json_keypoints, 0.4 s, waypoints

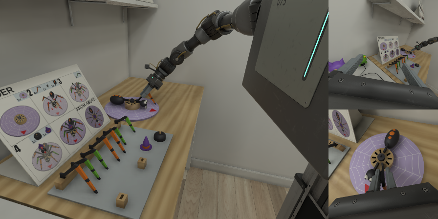R 491 -635 76, 59 29 -75, 44 -90 0, 15. L 545 293 306, 51 -85 -15, -86 -51 -4, 110. Base. Camera 316 362 485, 5 -90 -44, -100 -8 5
{"right": {"points": [420.1, -670.6, 165.8, 483.4, -619.8, 75.6, 498.6, -650.9, 75.5]}, "left": {"points": [483.4, 394.5, 323.4, 489.4, 259.6, 303.1, 600.8, 326.5, 308.3]}, "base": [0.0, 0.0, 0.000]}

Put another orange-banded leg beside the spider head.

{"right": {"points": [420.6, -666.8, 199.7, 484.1, -616.4, 109.6, 499.2, -647.4, 109.5]}, "left": {"points": [483.4, 394.5, 323.4, 489.4, 259.7, 303.2, 600.8, 326.5, 308.3]}, "base": [-0.1, 0.0, 0.000]}
